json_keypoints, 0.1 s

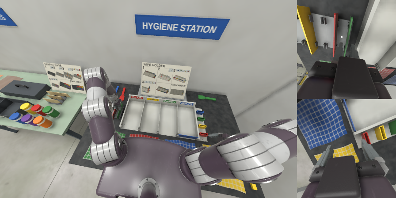R 229 -396 134, 9 42 -90, 98 -21 0, 92. L 425 358 82, -1 -1 -100, -1 -100 1, 25. Base. Camera 13 11 875, 57 9 -82, 16 -99 0
{"right": {"points": [218.4, -446.0, 242.9, 174.3, -384.2, 134.5, 283.4, -407.3, 134.3]}, "left": {"points": [426.2, 358.3, 201.8, 424.8, 335.4, 81.9, 425.1, 380.0, 81.7]}, "base": [0.0, 0.0, 0.000]}

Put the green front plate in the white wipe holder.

{"right": {"points": [218.6, -446.3, 242.7, 174.5, -384.4, 134.4, 283.6, -407.5, 134.1]}, "left": {"points": [428.3, 358.8, 177.0, 426.7, 336.3, 57.1, 426.8, 380.9, 57.0]}, "base": [0.0, 0.1, 0.000]}
